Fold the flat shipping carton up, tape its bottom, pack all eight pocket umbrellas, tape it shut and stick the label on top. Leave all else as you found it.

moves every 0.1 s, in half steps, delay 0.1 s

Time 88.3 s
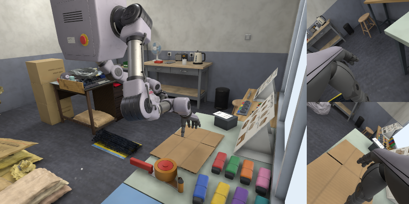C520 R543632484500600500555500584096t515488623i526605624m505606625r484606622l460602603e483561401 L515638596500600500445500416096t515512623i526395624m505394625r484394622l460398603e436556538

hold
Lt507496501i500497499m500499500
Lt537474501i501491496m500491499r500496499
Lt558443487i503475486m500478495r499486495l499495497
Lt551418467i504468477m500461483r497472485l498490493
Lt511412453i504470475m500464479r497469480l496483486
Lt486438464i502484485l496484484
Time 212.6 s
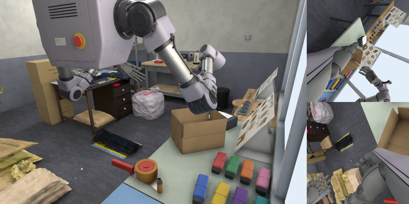C520 R535562508405513527523589540079t515501625i525594625m505597625r485597622l462595607e543560413 L475544538583474452457413474029t555396574i530357597m505347602r480353595l456378585e386570488

R554576463475524451500t500504500i500495500m500494500r501491500l502492502
R563574459472530454500t500503500i500496500m500495500r500496500
R566570454473536457500t500505500m500499500r500497500
R567562450475540459500t500514500i499493500m500497500
R569560442472542461500t500501500i500499500
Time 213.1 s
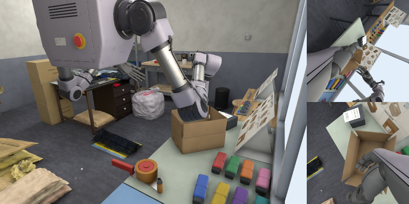C520 R551583498429557540565576508063t515509624i524585625m505588625r486586622l464586609e533566408 L475544538583474452457413474029t555396574i530357597m505347602r480353595l456378585e386570488

R566556437474542463500i500501500
R564552431474542461500m500499500
R556548429474542461500
R553546424475540459500
R545542422477536460500
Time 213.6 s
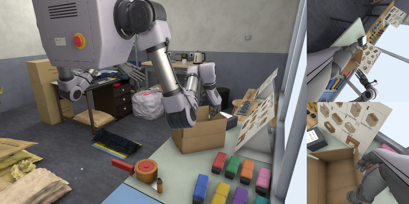C520 R569597480470585543581547465061t515509624i524585625m505586625r486585622l464585609e522570402 L475544538583474452457413474029t555396574i530357597m505347602r480353595l456378585e386570488

R538542418475532459500
R529546421472528461500
R515550426472520463500
R502556433470510468500
R481568442468500478500
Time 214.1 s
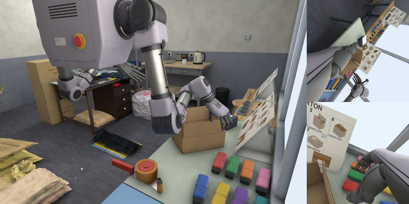C520 R578609459510597523579507440061t515509624i524585625m505586625r486585622l464585609e509573396 L475544538583474452457413474029t555396574i530357597m505347602r480353595l456378585e386570488

R465578455468492486500
R455580473474488498500
R454570485480486508500
R473540494488492507500
hold
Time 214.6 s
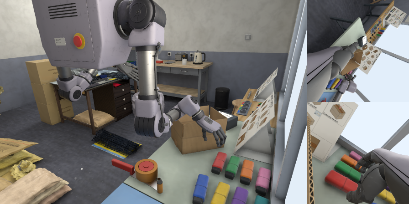C520 R569628449513599501584489447061t515509624i524585625m505586625r486585622l464585609e494574396 L475544538583474452457413474029t555396574i530357597m505347602r480353595l456378585e386570487

hold
hold
R518542492
R536584486
R541598481
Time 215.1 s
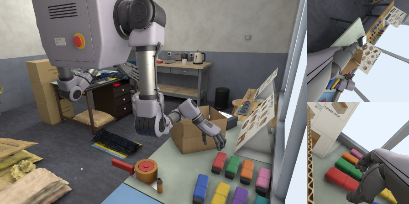C520 R571635448513599500584489448061t515509624i524585625m505586625r486585622l464585609e495574396 L474544538583474452457413474029t555396574i530357597m505347602r480353595l456378585e386570487

R532586485
R516570492
R503562488496502501500
R495554485
hold
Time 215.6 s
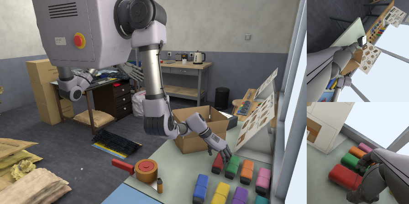C520 R577649447510599513586498449061t515509624i524585625m505586625r486585622l464585609e502573396 L475544538583473452457413474029t555396574i530357597m505347602r480353595l456378585e386570487

R494536490
hold
Rt500502500i500498500m500498500r500498500l500498500
Rt500505500i499494500m500495500r500495500l501495500
Rt500509500i499491500m500492500r501492500l502492500
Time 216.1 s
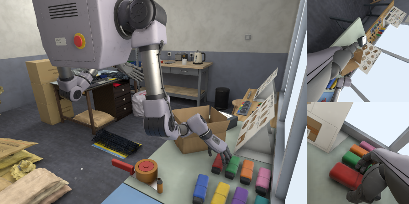C520 R577650447508599515586500450060t515509624i524584625m505585625r486584622l464584609e502573394 L475544538583473452457413474029t555396574i530357597m505347602r480353595l456378585e386570487

Rt500511500i499490500m500500499r501490500l502490500
Rt500511500i499490500m500502500r500502500l502490500
Rt500499500i500501500m500499500r500499500l501498500
Rt500504499i500497499m500493500r500499500l500498500
Rt500504499i500496499m500492500r500499500l500499500
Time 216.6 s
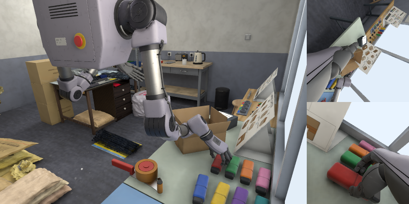C520 R577650446508599515586501450043t515520624i523575625m505582625r486580622l466573609e502573393 L475544538583473452457413474029t555396574i530357597m505347602r480353595l456378585e386570487

Rt500505499r500499500
Rr500499500l500498500
Rt500503500i500496500m500496500l500498500
Rm500496499
Rr500499500
R493528503m500496499l500499500
Rt500504499i500495499m500495499r500499499l500498500
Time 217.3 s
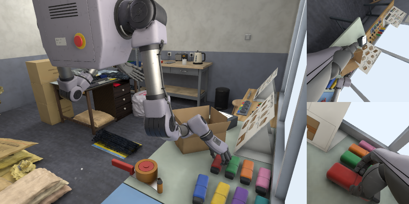C520 R577650446508599514586500450036t515524624i523573625m505577625r486578622l467570609e502573393 L475544538583473452457413474029t555396574i530357597m505347602r480353595l456378585e386570487

Rr500499499
R493526504r500499500
R493510504
R493488504t500506499i500495500
R496464501m500497500r500499500l500502500
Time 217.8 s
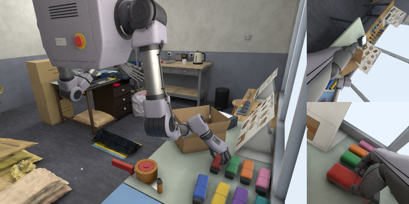C520 R577649447509599512586499449030t515526623i523569624m505574625r487576622l467568609e502573393 L475544538583473452457413474029t555396574i530357597m505347602r480353595l456378585e386570487

R503444495t500504499i500497500m500497500r500499500
R522430503483500492500t500505499i500496499m500496500r500498500
R542426512487496495500t500495502i500502501m500499501r500497500
R534448512490496498500t500496502i500502501r501494500
R515480506t500494502i500504501m500500501
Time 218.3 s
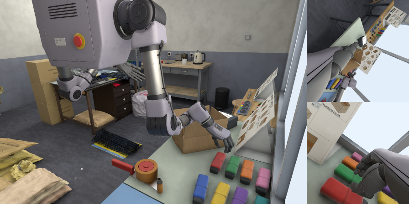C520 R582633447513599500586488450025t515529623i522567625m505570625r487574622l467570609e504573396 L475544538583474452457413474029t555396574i530357597m505347602r480353595l456378585e386570488

Rm500499500r500497500
Ri500501500
R500500500
hold
hold
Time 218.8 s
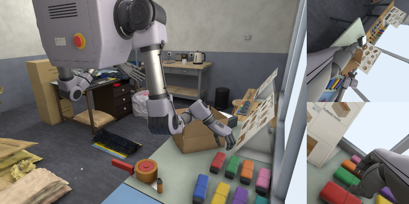C520 R583632447513599498586488450029t515525625i522569625m505570626r487570622l467570609e506573396 L475544538583473452457413474029t555396574i530357597m505347602r480353595l456378585e386570488

R491506496503502503500t500498500i500501500m500501500r500501500l500502500 L500500500
R483510492505502505500t500494500i500505500m500505500r500505500l499505500
R478512489507502506500t500491500i501508500m500508500r499508500l498508500
R478512489507502506500t500489500i501510500m500510500r499510500l498509500
R478514491507504506500t500489500i501511500m500511500r499511500l498507500
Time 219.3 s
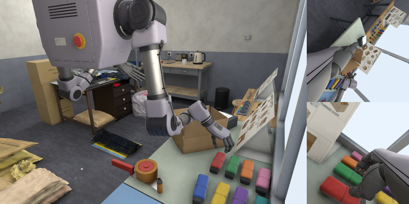C520 R579634446510600501585492448042t515518625i523575625m505576626r487576622l466576610e504573394 L475544538583474452457413474029t555396574i530357597m505347602r480353595l456378585e386570488

R480514491507504506500t500492500i501508500r499508500l498508500
R480512489507502506500l499505500
R480512489507502506500
R487508493
hold
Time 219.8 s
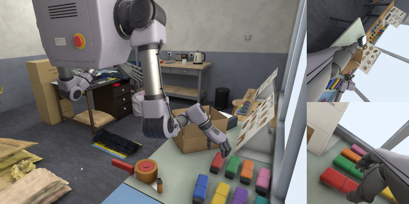C520 R573638443505600507584500446061t515509625i524585625m505585626r486585622l464585610e501572390 L475544538583474452457413474029t555396574i530357597m505347602r480353595l456378585e386570488

hold
hold
R500536500
R500566500
R500566500
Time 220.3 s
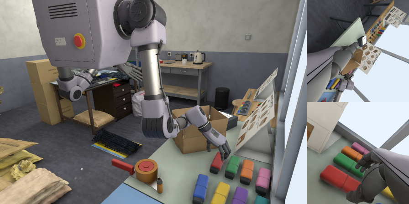C520 R573643443505600507584500446061t515509625i524585625m505585626r486585622l464585610e501572390 L475544538583473452457413474029t555396574i530357597m505347602r480353595l456378585e386570488

R500546500
R500536500
R500534500
R500522500
Rm500501500
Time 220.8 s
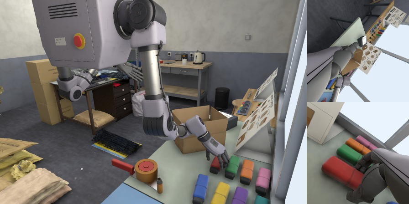C520 R574653443506600507584499446061t515509625i524585625m505584625r486585622l464585610e501573396 L475544538583473452457413474029t555396574i530357597m505347602r480353595l456378585e386570488

hold
Rm500502501
Rt500501500i500498500m500499501r500498500l500499500
Rt500505500i499495500m500495501r500495500l501495500
Rt500508500i499491500m500492500r501492500l502492500
Rt500511500i499489500m500489500r501490500l502491500
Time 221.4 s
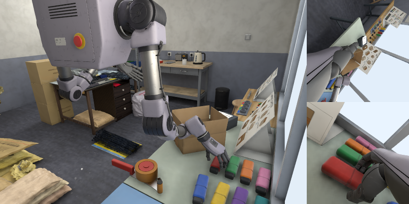C520 R574653443507600506584498446056t515511625i524582625m505582625r486582622l465582610e501574396 L475544538583473452457413474029t555396574i530357597m505347602r480353595l456378585e386570488

Rt500510500i499489500m500502500r501489500l502491500
R500500500t500499500i500500499m500501500r500495500l501496500
Rt500504499i500499500m500500499r500499500
Rt501510498i500497499m500496499r500499499
Rt501513498i500495500
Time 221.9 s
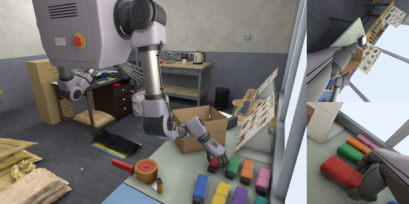C520 R573654443505600507584500446046t515516625i523577625m505577625r487574622l466573610e501574396 L475544538583474452457413474029t555396574i530357597m505347602r480353595l456378585e386570488

Rt501514498i499492499m500495500l500499500
Rl501496500
Rt500513498r500499500
R500502500l500500499
hold
R500498500l500499500
R500484500
R500464500
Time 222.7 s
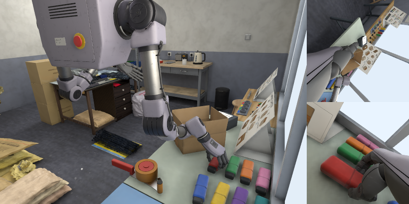C520 R573654443505600507584500446044t515517624i523576625m505575625r487575622l466573609e501573396 L475544538583474452457413474029t555396574i530357597m505347602r480353595l456378585e386570488

R500442500
R504428501498498500500
R525426506492490492500
R548424513483482486500
R564412523474478479500
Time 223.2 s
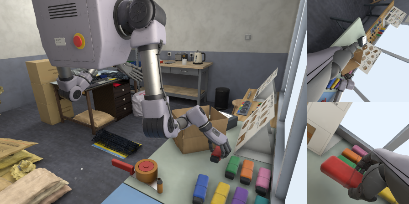C520 R577638444508600503587494450044t515517624i523576625m505575625r487575622l467573609e502573391 L475544538583474452457413474029t555396574i530357597m505347602r480353595l456378585e386570488

R569396529471478477500
R565386536472480479500
R558384540475484482500
R545390552480492491500
R530400563487496501500
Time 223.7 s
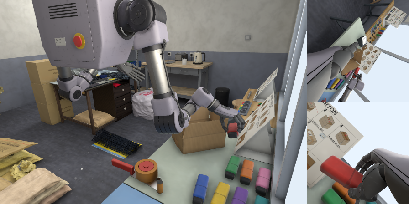C520 R594609452526595483590469470044t515517624i523576625m505575625r487575622l467573609e511572398 L475544538583473452457413474029t555396574i530357597m505347602r480353595l456378585e386570488

R510428572499498514500
R488454577509498525500
R466480582515496532500
R449494585518492537500
R436504581519488540500
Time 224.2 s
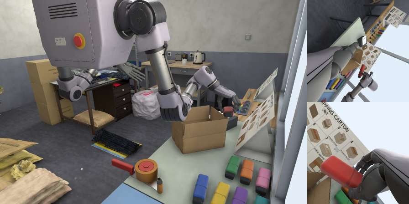C520 R591596472508599487596489472044t515517624i523576625m505575625r487575622l467573609e518571419 L475544538583473452457413474029t555396574i530357597m505347602r480353595l456378585e386570488

R424506577519482541500
R412508570519478543500
R406510560517474543500
R400510542516468539500
R398508523514464536500
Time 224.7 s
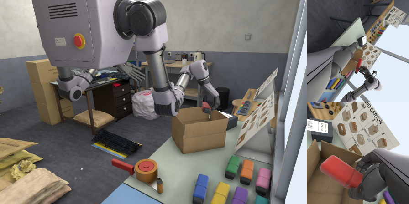C520 R567598491471596501595529493044t515517624i523576625m505575625r487575622l467573609e512571430 L475544538583473452457413474029t555396574i530357597m505347602r480353595l456378585e386570488

R406508505512464529500
R426506493509468523500
R459502490505480512500
R487500495501492504500
hold
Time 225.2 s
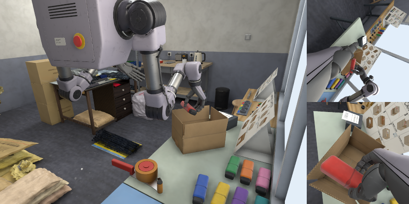C520 R548599492453588498586546520044t515517624i523576625m505575625r487575622l467573609e502573427 L475544538583474452457413474029t555396574i530357597m505347602r480353595l456378585e386570488

hold
R493544496502498500500
R484588496504494501500
R481610495503494503500t501513498m500496499l499500500
R484610496502494500500
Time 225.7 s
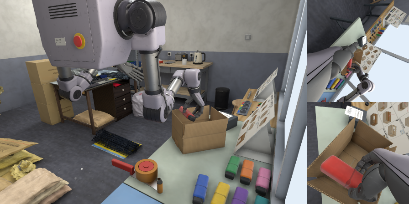C520 R546611492452588498585547523044t515517624i523576625m505575625r487575622l467573609e500573424 L475544538583474452457413474029t555396574i530357597m505347602r480353595l456378585e386570488

R488610497
R488606497
R490606498
R492602498
R494582499
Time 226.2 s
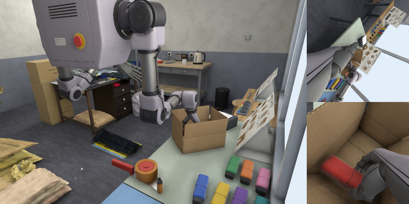C520 R543639491452588497584547525043t515517624i523576625m505575625r487575622l466573609e497574421 L475544538583474452457413474029t555396574i530357597m505347602r480353595l456378585e386570488

R498556500
R500526500
hold
hold
R500500500
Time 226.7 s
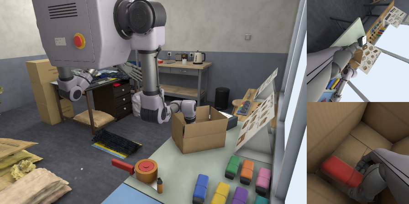C520 R542649491452588497585547525043t515517624i523576625m505575625r487575622l466573609e498574422 L475544538583473452457413474029t555396574i530357597m505347602r480353595l456378585e386570488

Rt500510499i500495499m500497499
Rt500503500i500498500m500499500r500499500
Rt500499500i500501500m500501500r500501500
Rl500501500
Rt500499500i500501500m500501500r500502500l500502500
Ri500501500m500501500
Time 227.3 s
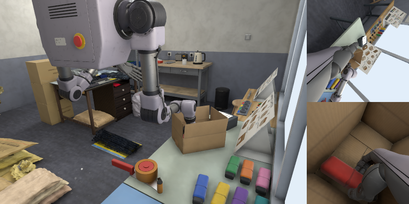C520 R542650491452588497585547525047t515515625i523577626m505577625r487576622l466573609e497574422 L475544538583474452457413474029t555396574i530357597m505347602r480353595l456378585e386570488

Rt500497500i500503500m500503500r500503500l499504500
Rt500495500i501506500m500506500r499507500l498508500
Rl498508500
hold
Rt500499500
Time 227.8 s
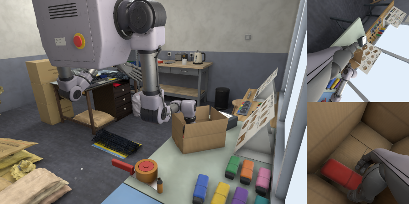C520 R542649491452588497585547525056t515511625i524582626m505582625r486582622l465582610e497574422 L475544538583474452457413474029t555396574i530357597m505347602r480353595l456378585e386570488

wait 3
R500496500
R500482500
R502462500
R504434501
R506412501
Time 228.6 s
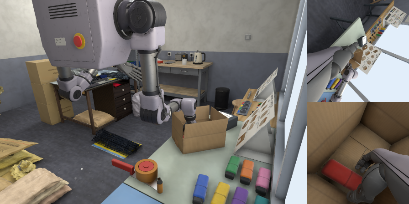C520 R542645491452588497585547525058t515510625i524583626m505583625r486583622l464583609e497574421 L475544538583473452457413474029t555396574i530357597m505347602r480353595l456378585e386570488

R506404501
R508402502
R512400503
R516398504
R521398507
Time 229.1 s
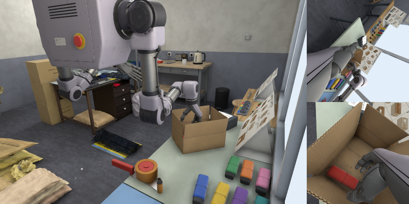C520 R544620491453588498585546525058t515510625i524583626m505583625r486583622l464583609e497574421 L475544538583474452457413474029t555396574i530357597m505347602r480353595l456378585e386570488

R528408504500500500500
R545440482499506494500
R565478458499512485500
R579498436501518480500
R585500426500522475500
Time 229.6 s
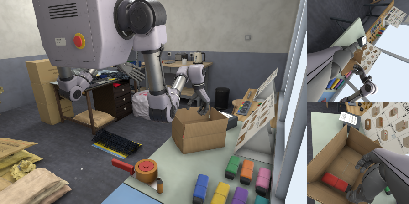C520 R555602488458591500589542521058t515510625i524583626m505583625r486583622l464583609e507573420 L475544538583474452457413474029t555396574i530357597m505347602r480353595l456378585e386570488

R577506426498526475500
R564512429497528477500
R546522435497530479500
R535528438496532483500
R522536443493532484500
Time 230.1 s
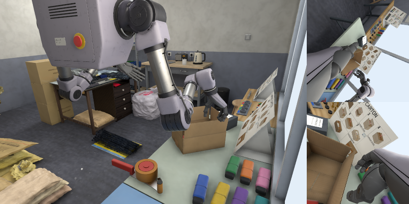C520 R574605469478597506598522498058t515510625i524583626m505583625r486584622l464583609e517571399 L475544538583474452457413474029t555396574i530357597m505347602r480353595l456378585e386570488

R515542444493534486500
R506548448493534486500
R504550449493532486500
R499552451493530486500
R499550452493530484500
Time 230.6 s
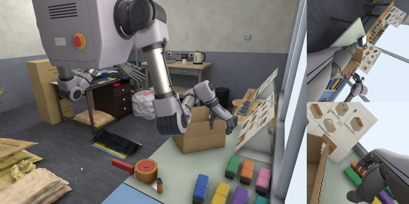C520 R579616455493600504594508468058t515510625i524583626m505583625r486584622l464583609e512571392 L475544538583474452457413474029t555396574i530357597m505347602r480353595l456378585e386570488

R502546457494528482500
R507542461496524483500
R514530466498518483500
R519520474500514484500
R513512487
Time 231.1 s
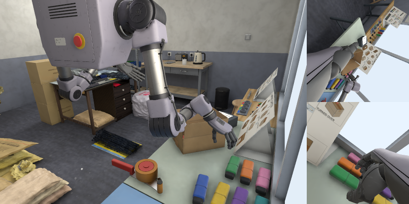C520 R581627443508600500584493447058t515510625i524583626m505583625r486583622l464583609e507572391 L475544538583474452457413474029t555396574i530357597m505347602r480353595l456378585e386570488

hold
hold
hold
R517540490t500499500i500502500m500502500r500502500l500502500
R534582479
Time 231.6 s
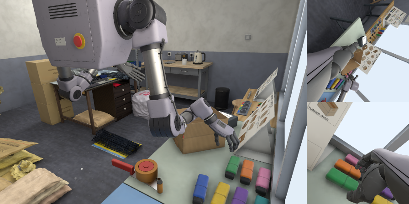C520 R583629442513599500582490444059t515510625i524583626m505583625r486584622l464583609e507572390 L475544538583474452457413474029t555396574i530357597m505347602r480353595l456378585e386570488

R537596474m500502500
R532588479
R517572490
R505552497
R498528500
